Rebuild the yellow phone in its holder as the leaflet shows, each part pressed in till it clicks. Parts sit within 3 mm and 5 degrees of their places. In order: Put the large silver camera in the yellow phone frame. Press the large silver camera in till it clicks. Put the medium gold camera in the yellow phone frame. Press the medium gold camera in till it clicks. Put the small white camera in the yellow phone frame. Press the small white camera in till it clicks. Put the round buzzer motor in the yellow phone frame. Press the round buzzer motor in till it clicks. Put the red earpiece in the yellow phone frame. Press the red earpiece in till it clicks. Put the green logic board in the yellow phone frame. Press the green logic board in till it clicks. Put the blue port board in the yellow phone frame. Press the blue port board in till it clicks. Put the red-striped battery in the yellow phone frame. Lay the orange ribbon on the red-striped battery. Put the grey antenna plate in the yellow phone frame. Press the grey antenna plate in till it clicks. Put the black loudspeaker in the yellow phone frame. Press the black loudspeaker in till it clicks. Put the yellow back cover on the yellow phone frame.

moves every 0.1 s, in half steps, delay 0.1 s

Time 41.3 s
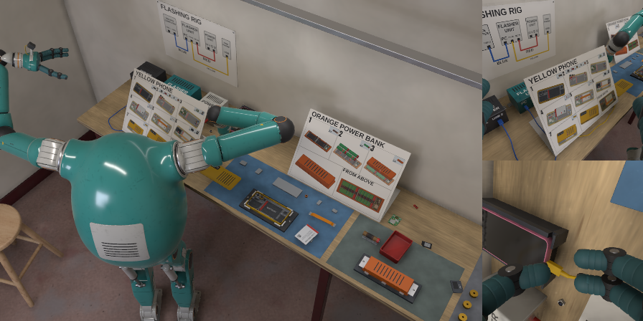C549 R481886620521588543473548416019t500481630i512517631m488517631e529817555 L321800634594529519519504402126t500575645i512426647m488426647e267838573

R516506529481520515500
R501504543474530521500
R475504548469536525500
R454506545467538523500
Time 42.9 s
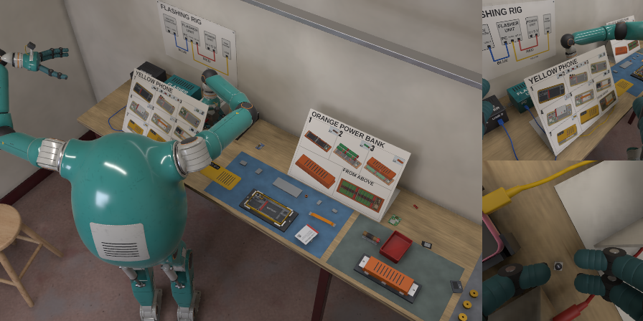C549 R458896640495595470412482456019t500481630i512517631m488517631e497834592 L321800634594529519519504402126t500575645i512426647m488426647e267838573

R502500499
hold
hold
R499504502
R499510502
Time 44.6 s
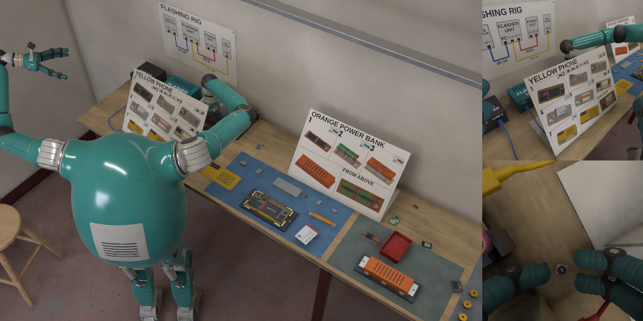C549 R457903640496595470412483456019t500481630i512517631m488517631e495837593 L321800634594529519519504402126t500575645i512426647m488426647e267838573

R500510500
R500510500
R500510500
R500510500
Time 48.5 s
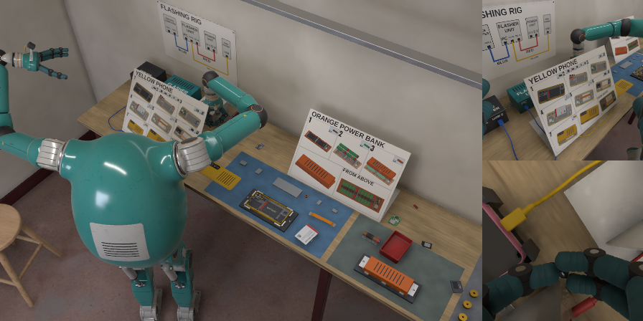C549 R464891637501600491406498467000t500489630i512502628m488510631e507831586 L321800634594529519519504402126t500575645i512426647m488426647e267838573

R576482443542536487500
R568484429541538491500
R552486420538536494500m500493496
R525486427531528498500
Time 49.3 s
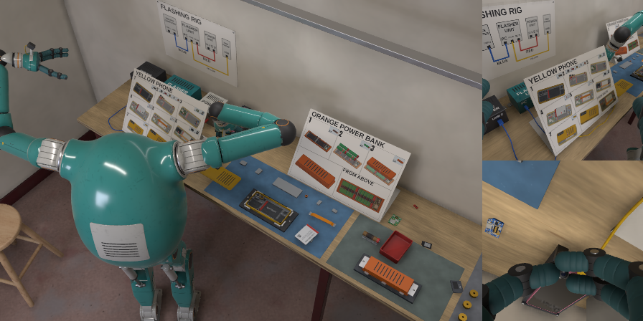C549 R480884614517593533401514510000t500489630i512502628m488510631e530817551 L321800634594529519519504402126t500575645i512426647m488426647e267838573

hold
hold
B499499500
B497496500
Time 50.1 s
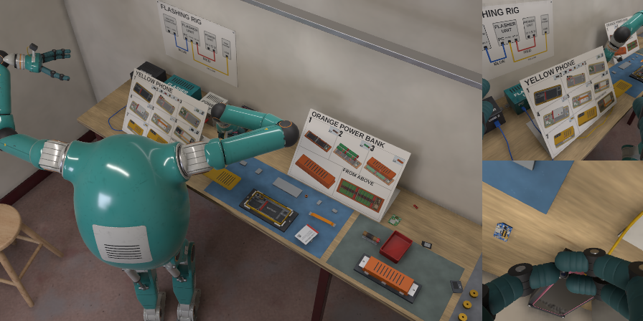C549 R485884611517593533402514510000t500489630i512502628m488510631e534817548 L325800631594529519519504402126t500575645i512426647m488426647e271838570

B486482500
B484480500
B482477500
B481475500
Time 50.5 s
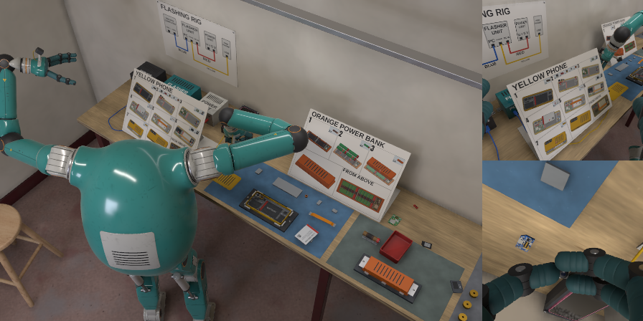C549 R492884604517593533402514510000t500489630i512502628m488510631e540817543 L332800625594529519519504402126t500575645i512426647m488426647e277838564

B479473500
B478471500
B476469500
B475468500
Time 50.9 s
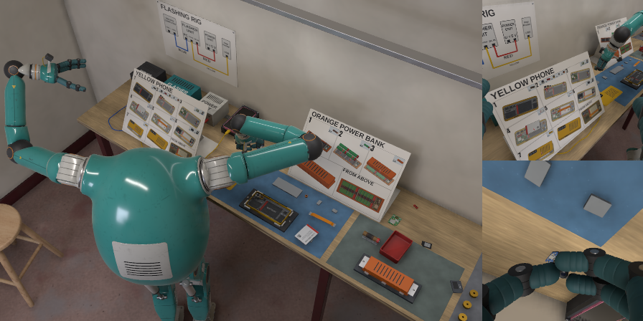C549 R504884594517593533402514510000t500489630i512502628m488510631e552817533 L344800615594529519519504402126t500575645i512426647m488426647e289838555

B473466500
B472465500
B472464500
B471463499
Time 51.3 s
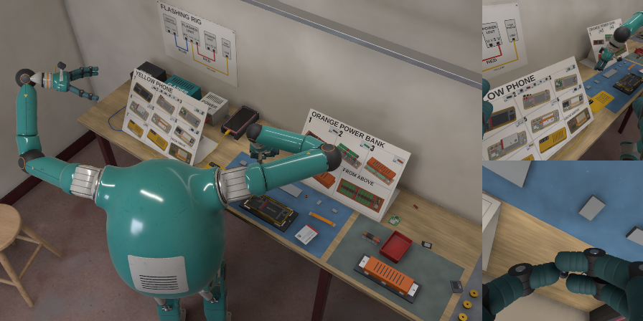C549 R520884580517593533402514510000t500489630i512502628m488510631e570817517 L361800600594529519519504402126t500575645i512426647m488426647e307838539

B470462499
B470461500
B470461500
B470461500
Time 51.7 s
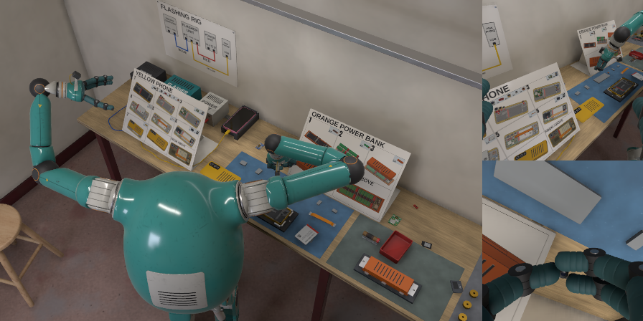C549 R535884567517593533402514510000t500489630i512502628m488510631e582817507 L375800588594529519519504402126t500575645i512426647m488426647e319838528

B470461500
B470461500
B470462500
B471463500
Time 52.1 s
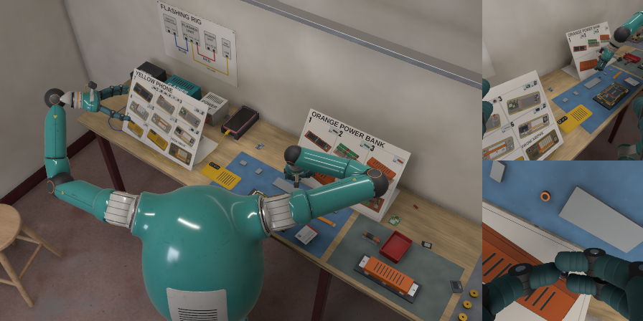C549 R552884553517593533402514510000t500489630i512502628m488510631e599817492 L392800574594529519519504402126t500575645i512426647m488426647e336838514

B472464500
B473464500
B473466500
B474468500
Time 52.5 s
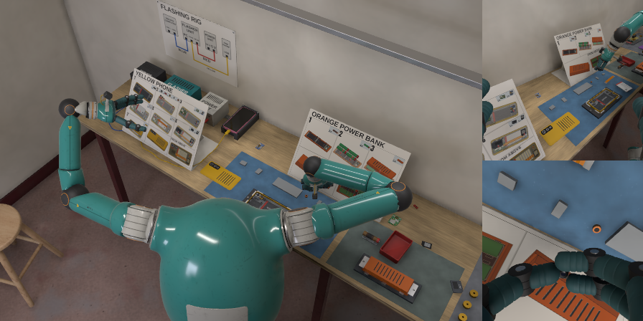C549 R567884540517593533402514510000t500489630i512502628m488510631e615817479 L407800560594529519519504402126t500575645i512426647m488426647e352838501

B476469500
B478471500
B479473500
B481475500
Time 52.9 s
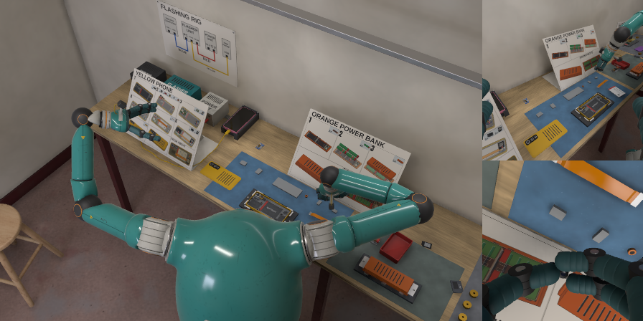C549 R580884529517593533402514510000t500489630i512502628m488510631e628817467 L420800549594529519519504402126t500575645i512426647m488426647e365838489

B482477500
B484480500
B486482500
B488485500
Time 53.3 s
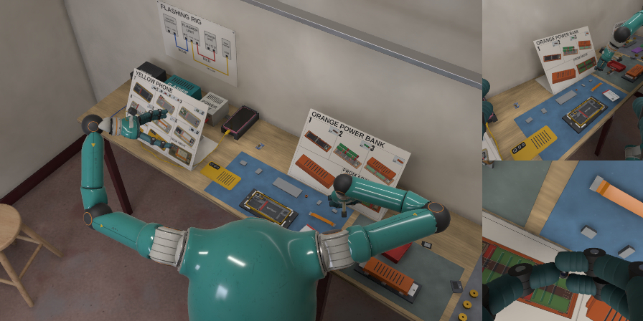C549 R589884520517593533402514510000t500489630i512502628m488510631e638817459 L430800541594529519519504402126t500575645i512426647m488426647e375838481

B490487500
B493490500
B495493500
B497496500
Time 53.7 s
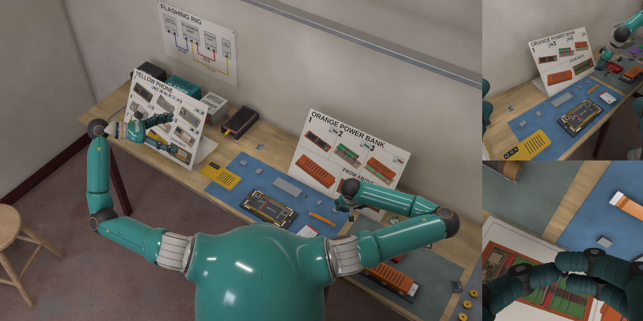C549 R595884516517593533402514510000t500489630i512502628m488510631e644817453 L435800537594529519519504402126t500575645i512426647m488426647e381838475

hold
hold
hold
hold
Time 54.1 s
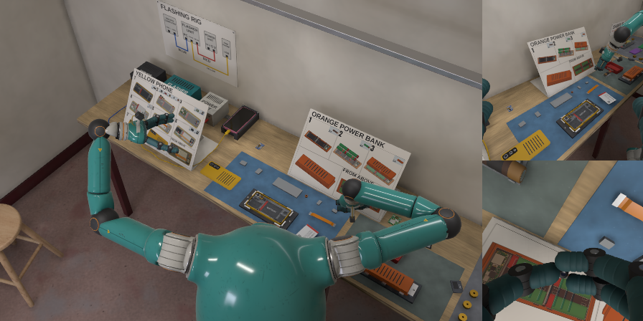C549 R595884516517593533402514510000t500489630i512502628m488510631e644817453 L435800537594529519519504402126t500575645i512426647m488426647e381838475

hold
E497500
E480500
E455500
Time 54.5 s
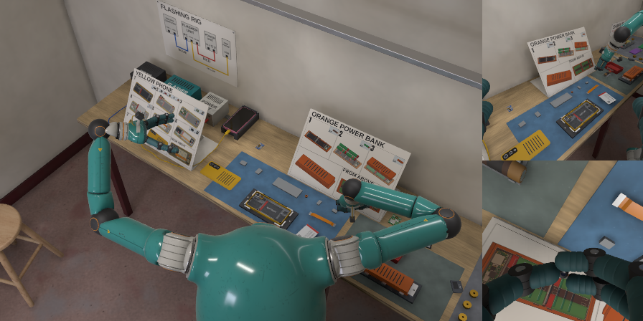C549 R595884516517593533402514510000t500489630i512502628m488510631e644817453 L435800536594529519519504402126t500575645i512426647m488426647e381838475

E436500
E439500
Rm500492496 E460500
hold
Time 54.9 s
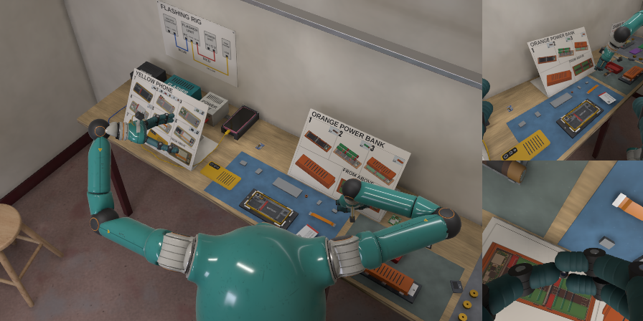C549 R595884516517593533402514510000t500489630i512502628m488510631e644817453 L435800536594529519519504402126t500575645i512426647m488426647e381838475

hold
hold
hold
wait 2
R476494507499502505500
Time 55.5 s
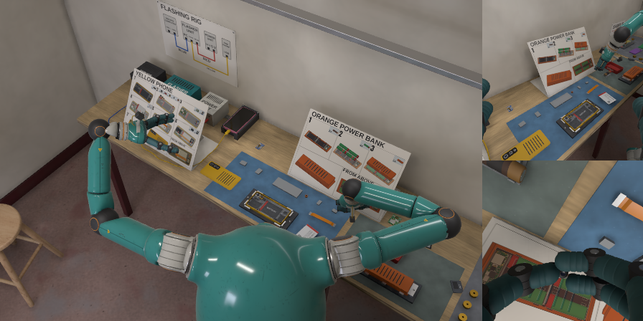C549 R595884516517593533402514510000t500489630i512502628m488510631e644817453 L435800536594529519519504402126t500575645i512426647m488426647e381838475

R451488516497504511500
R429490522500506516500
R415494526505506520500
R409498527512506521500
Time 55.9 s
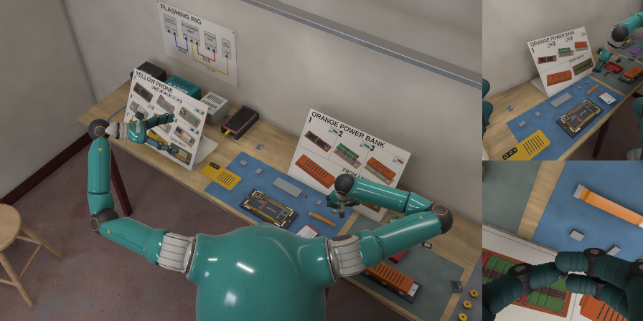C549 R580883520507594533401502514000t500489630i512502628m488510631e640824463 L435800536594529519519504402126t500575645i512426647m488426647e381838475

R409498527519508519500
R408500526521508520500
R408502526523506519500
R408504526521506520500
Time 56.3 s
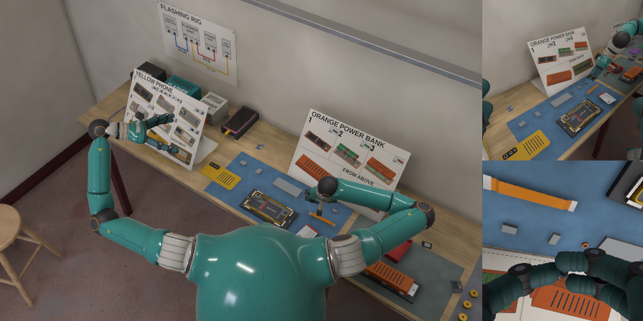C549 R560882527496588547403486519000t500489630i512502628m488510631e632836474 L435800536594529519519504402126t500575645i512426647m488426647e381838475

R406504527518506522500
R406504527509504523500
R409508527496504521500
R411510531478504518500
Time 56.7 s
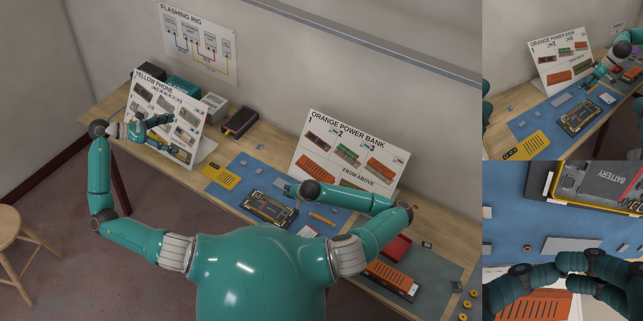C549 R539884533485584553407469522000t500489630i512502628m488510631e619847483 L435800536594529519519504402126t500575645i512426647m488426647e381838475

R412514532462502514500
R418518531451502511500
R428522525445502510500
R445526522446500507500
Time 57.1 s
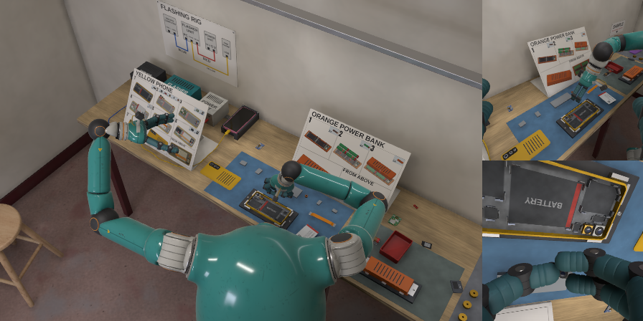C549 R521888539477595521411471535000t500489630i512502628m488510631e600848496 L435800536594529519519504402126t500575645i512426647m488426647e381838475

R461532517447498504500
R475538513455500504500
R488538507467500504500
R498524504482500501500
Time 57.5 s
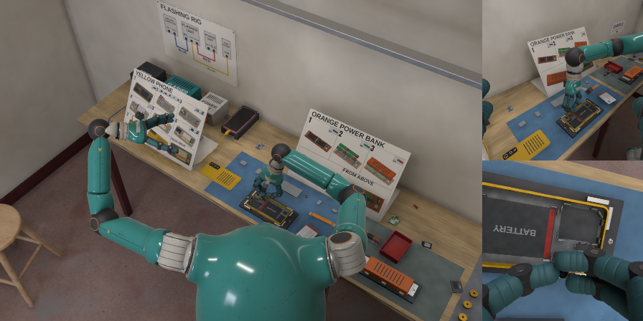C549 R514896541474596487412481543000t500489630i512502628m488510631e586848501 L435800537594529519519504402126t500575645i512426647m488426647e381838475

R501508502
hold
hold
R500502500
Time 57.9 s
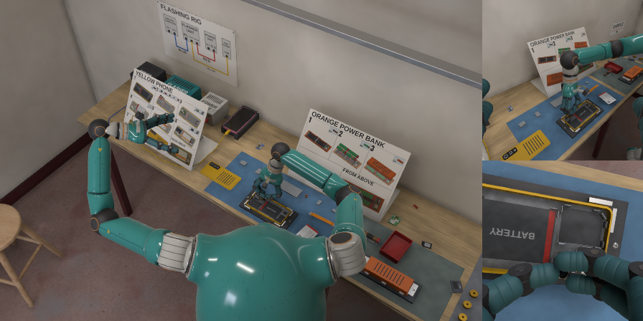C549 R514897541474595485412482543000t500489630i512502628m488510631e585848501 L435800536594529519519504402126t500575645i512426647m488426647e381838475

R501504497
R499508494500498500500
R500508496
R501508497
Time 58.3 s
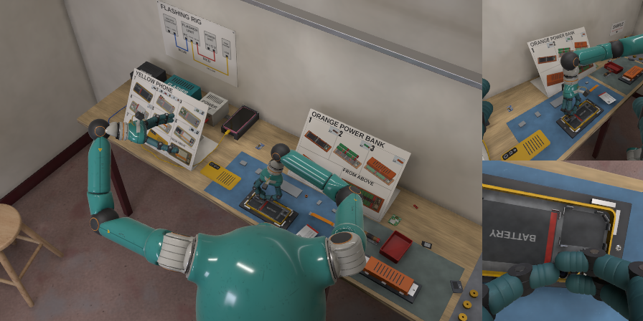C549 R514898540474595485411482543000t500489630i512502628m488510631e585849500 L435800536594529519519504402126t500575645i512426647m488426647e381838475

R500510500
R500510500
R500508500
R500508500
